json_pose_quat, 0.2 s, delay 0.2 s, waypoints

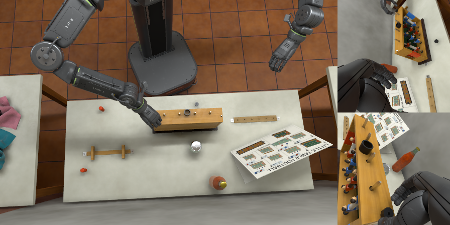R 486 -229 877, 0 1 -100, 89 45 0, 32, tips 14 17 105, 14 62 104, 3 61 105, -10 60 102, -23 62 92. L 502 321 990, 33 9 -94, -26 97 0, 50, tips 13 -8 105, 18 -71 105, 3 -71 105, -11 -71 102, -23 -73 92. Base. Camera 707 -249 1946, -20 8 -98, 40 92 0
{"right": {"position": [0.486, -0.229, 0.877], "rotation": [0.002, -0.523, -0.852, -0.003], "gripper": 0.032, "thumb": [0.014, 0.017, 0.105], "index": [0.014, 0.062, 0.104], "middle": [0.003, 0.061, 0.105], "ring": [-0.010, 0.060, 0.102], "little": [-0.023, 0.062, 0.092]}, "left": {"position": [0.502, 0.321, 0.990], "rotation": [0.171, -0.130, 0.977, 0.021], "gripper": 0.050, "thumb": [0.013, -0.008, 0.105], "index": [0.018, -0.071, 0.105], "middle": [0.003, -0.071, 0.105], "ring": [-0.011, -0.071, 0.102], "little": [-0.023, -0.073, 0.092]}, "base": [0.000, 0.000, 0.000]}

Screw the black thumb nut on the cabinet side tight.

{"right": {"position": [0.485, -0.230, 0.877], "rotation": [0.004, -0.377, -0.926, -0.001], "index": [0.014, 0.064, 0.104], "middle": [0.003, 0.060, 0.106], "ring": [-0.011, 0.060, 0.102]}, "left": {"position": [0.501, 0.321, 0.991], "rotation": [0.170, -0.127, 0.977, 0.022], "gripper": 0.051, "thumb": [0.012, -0.008, 0.105], "index": [0.018, -0.071, 0.106], "middle": [0.004, -0.070, 0.105]}}
